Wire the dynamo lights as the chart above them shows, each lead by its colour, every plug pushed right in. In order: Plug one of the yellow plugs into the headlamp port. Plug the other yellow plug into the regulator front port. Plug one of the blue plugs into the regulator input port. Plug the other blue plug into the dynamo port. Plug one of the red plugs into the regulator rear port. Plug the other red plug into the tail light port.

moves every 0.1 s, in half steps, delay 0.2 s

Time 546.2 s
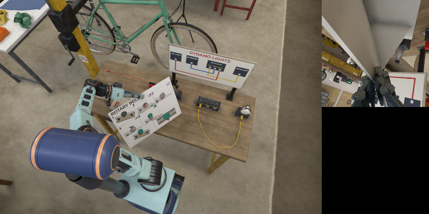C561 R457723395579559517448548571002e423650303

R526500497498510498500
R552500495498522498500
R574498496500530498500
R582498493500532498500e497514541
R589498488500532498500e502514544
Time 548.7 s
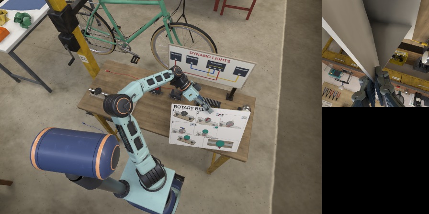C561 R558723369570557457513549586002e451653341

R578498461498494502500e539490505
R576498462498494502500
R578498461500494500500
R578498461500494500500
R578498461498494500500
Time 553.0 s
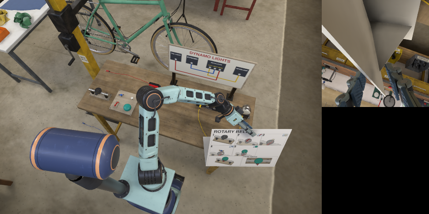C561 R607735346574558466501549587042e479655350

R481436539502500502486
R451452541507500507500
R419468541510500515500
R400484538513500518500
R392494539515500518500
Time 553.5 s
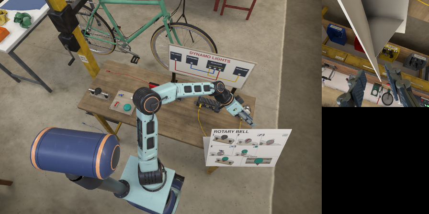C561 R600721356571563468499546589029e474647339

R390502537515498518500
R390510537515498520500
R394524534515500522500
R395538532515500522500
R399556530515500522500
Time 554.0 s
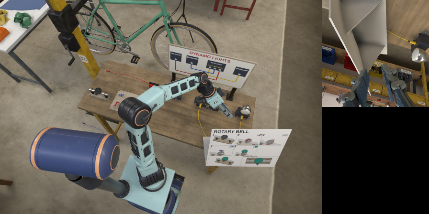C561 R570720367560578480490532594028e468638321

R406570525515500522500
R416582523515498522500
R426586518515498520500
R425592516515498520500
R428590518515498520500
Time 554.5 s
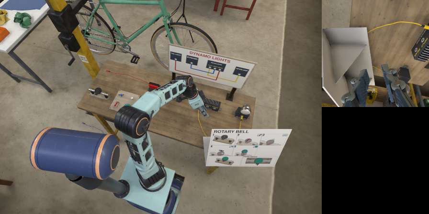C561 R545738374544590492484516597028e468636316

R435580515513498518500
R445568511512498517500
R461548509510500511500
R474530505505500507500
R488514504
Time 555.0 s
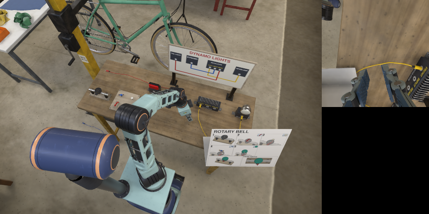C561 R528759378529596503482502598028e467638320

hold
hold
hold
hold
B499502500
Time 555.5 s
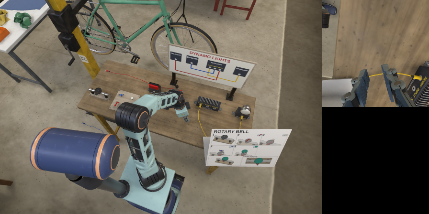C561 R526762379527596505482500598028e467638321

B498505500
B498507500
B497510500
R500500500 B496512500
B495514500
B494516500
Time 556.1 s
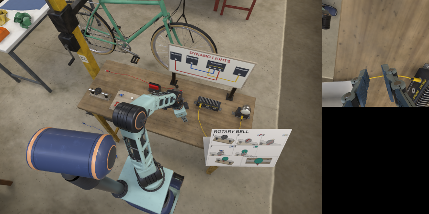C561 R522762379527596505482500598028e463638321

B493518500
B492521500
B492523500
B492525500
B491526500
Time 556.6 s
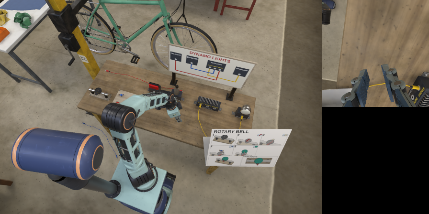C561 R511762378527596505482500598028e452638320

B490528500
B489531500
B489532500
B488532500
B487534500
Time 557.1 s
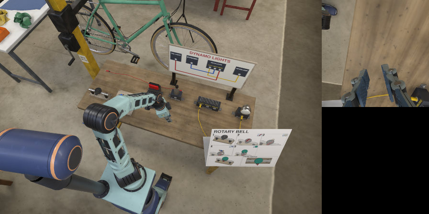C561 R495762379527596505482500598028e435638320

B487536500
B487537501
B487538501
B487538500
B486539500
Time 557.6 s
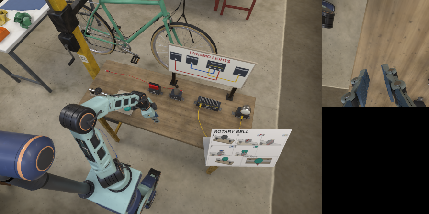C561 R474762378527596505482500598028e414638320

B486540500
B486539500
B486540500
B486540500
B486540500
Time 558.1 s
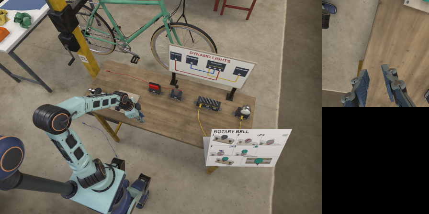C561 R451762378527596505482500598028e391638320

B486539500
B486538500
B486539500
B486539500
B487538500
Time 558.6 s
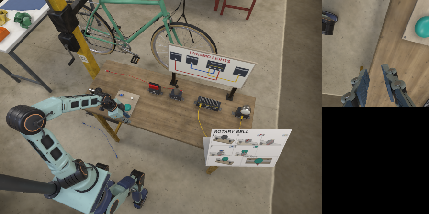C561 R428762378527596505482500598028e368638320

B487536500
B488535500
B488534500
B489532500
B489531500
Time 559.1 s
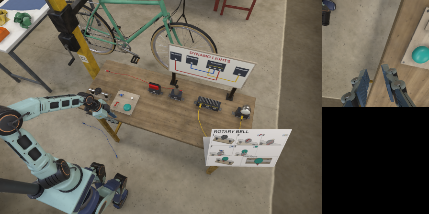C561 R407762378527596505482500598028e347638320

B489530500
B490528501
B491526501
B491524500
R500500500 B492522500
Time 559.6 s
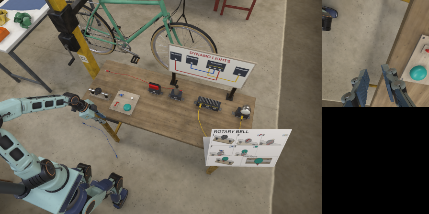C561 R389762378527596505482500598028e330638319

B493520500
B494518500
B494516500
B495513500
B496511500
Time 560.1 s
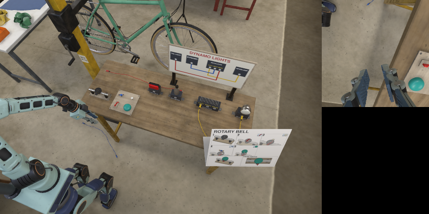C561 R377762378527596505482500598028e319638319

B497509500
B498507500
B499504500
hold
hold
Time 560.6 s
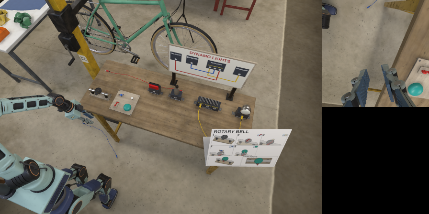C561 R372762378527596505482500598028e314638319

hold
R500504500
R500510500e500510500
R500516500e500518498
R500522500e499524496
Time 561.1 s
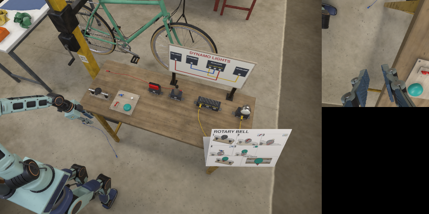C561 R372763378527596505482500598028e314639320

R500528500e500530498
R500536500e500536500
R500542500e500540502
R500548500e501544506
R500550500e499544506
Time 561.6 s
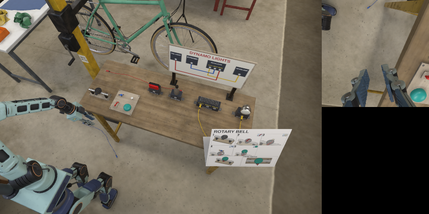C561 R372770378527596505482500598028e314647320

R500546500e499542504
R500542500e500540500
R500540500e500540498
R500538500e500540498
R500540500e500542500
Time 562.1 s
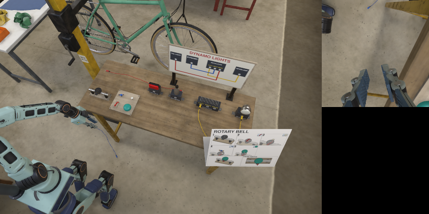C561 R372783377527596505482500598028e314659321

R500542502e500540500
R500540500e502540500
R500540500e500540500
R500538500e500540500
R500538500e500540498
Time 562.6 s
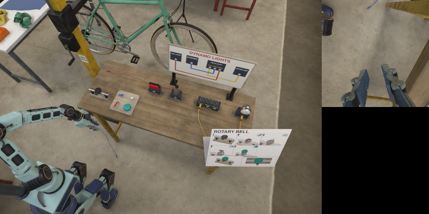C561 R372795378527596505482500598028e314670321

R500542500e500542500
R500542500e500542500
R500544500e500542502
R500538500e502538498
R500540500e500540500
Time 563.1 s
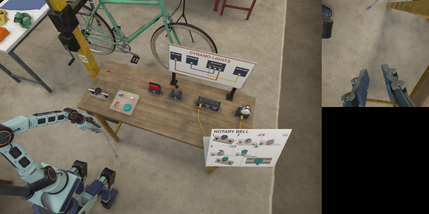C561 R372806378527596505482500598028e314682321

R500540500e500540500
R500540500e500540500
R500538500e500538498
R500538500e500540498
R500540500e500542500
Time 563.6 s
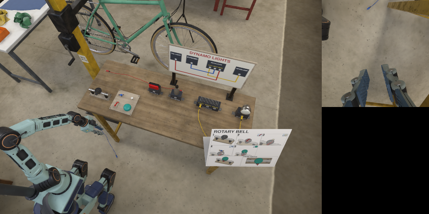C561 R372817378527596505482500598028e314693321

R500540500e500542498
R500544500e500542502
R500542500e500540500
R500540500e500540500
R500538500e500540498
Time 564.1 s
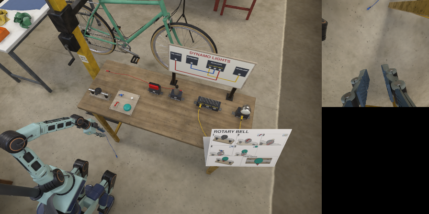C561 R372828378527596505482500598028e314704321

R500542500e500540500
R500540500e500540500
R500540500e500540498
R500540500e500540498
R500542500e500542500
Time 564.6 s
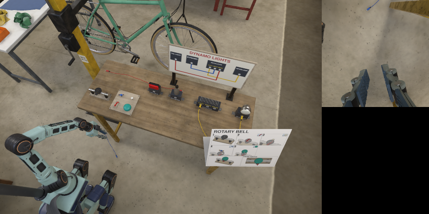C561 R372839378527596505482500598028e314715321

R500540500e500540500
R500538500e500540500
R500536500e501538496
R500530500e503538492
R500522500e501528492
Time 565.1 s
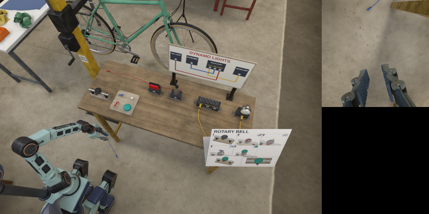C561 R372850378527596505482500598028e314726320

R500514500e499518496
R500508500e500508500
hold
hold
R500504500
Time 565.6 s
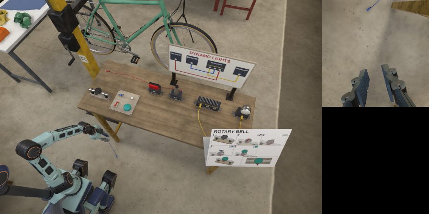C561 R372854378527596505482500598028e314730319

R496522499500506500500
R492546499500514500500
R488574500500522500500
R486592498500526500500
R484606498502530500500
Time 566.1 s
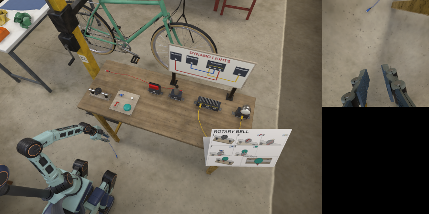C561 R371861378528596503489500599028e311735328

R482612498502532502500
R480616499502534502500
R482614498502534502500
R480614499502534502500
R480614501502532502500
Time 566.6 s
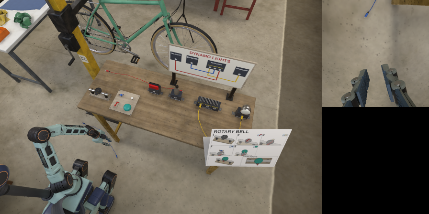C561 R366891377527596495519500598028e308753352

R482612498502532502500
R482614498502534502500
R480610501502532502500
R480612501502532500500
R482616498502534500500
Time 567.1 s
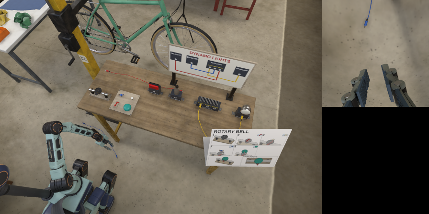C561 R361923377523597487549500587028e310779370

R480616499502532502500
R482612500504532501500
R482610500504532501500
R484610500502532502500
R484602502502528502500
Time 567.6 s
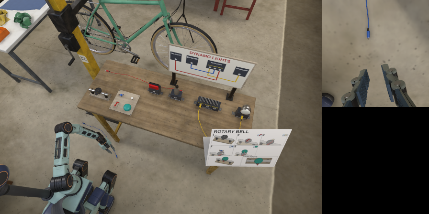C561 R355955376517597481574500567028e311809377

R488588502502520500500
R495572505502510500500
R497562506
R499560506
R501564508
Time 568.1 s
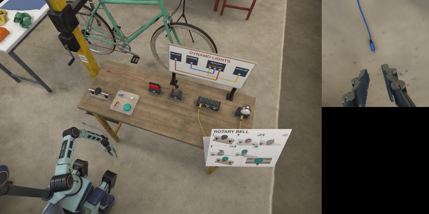C561 R352979377513597478585500552028e311833375

R501562508
R499550506
R501536506
R501520504
hold
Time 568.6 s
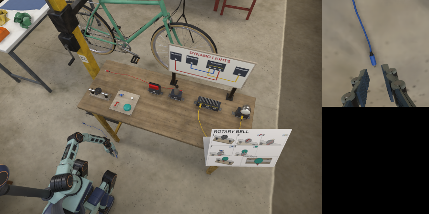C561 R352995378513597478585500552028e312849371

hold
hold
R496518501502504500500
R492536499502506500500
R496538497
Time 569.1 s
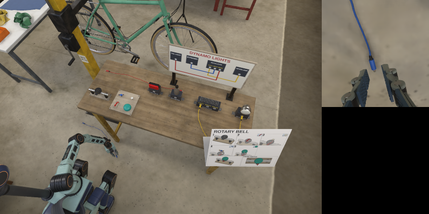C561 R352997379513597479586500552028e313851370

R500530498
R502518498
hold
hold
hold
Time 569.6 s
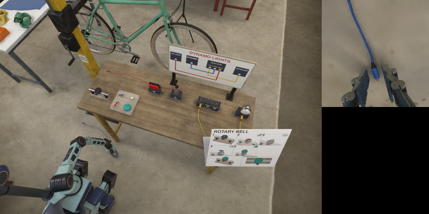C561 R351999378512597479587500550028e313858367

hold
R498502502
R497504504
R498506502
R502508498
R503510494
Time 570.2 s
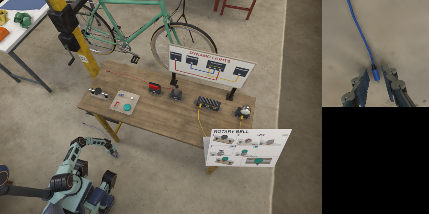C561 R351999379512597479587500550028e313858366

R503510494
R501510496
R500500500
hold
hold
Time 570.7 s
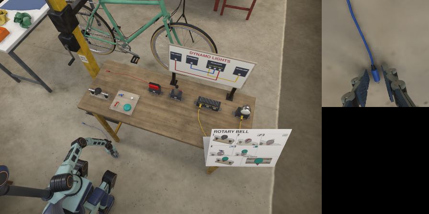C561 R351999378512597479587500550028e314859366

hold
hold
hold
R500500500500500500472
hold
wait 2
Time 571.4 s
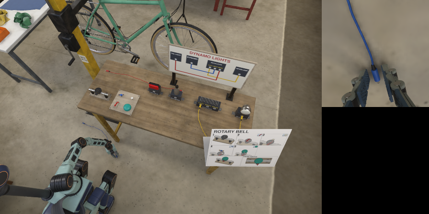C561 R351999378512597479587500550018e314859366

hold
hold
R500496500
R500488500
R500476500
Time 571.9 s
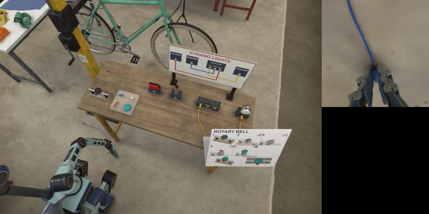C561 R351999378512597479587500550010e314859366

R500464498
R498460500
R498468498
R500478500
R500490500
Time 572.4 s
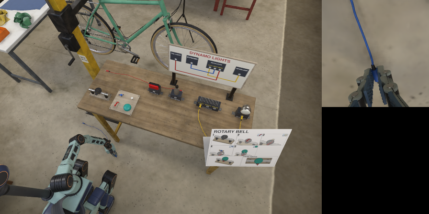C561 R351998378512597480587499550010e313849370

hold
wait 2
R500498500
R500492500e502492500
R500486500e502486500
R500480500e502480500
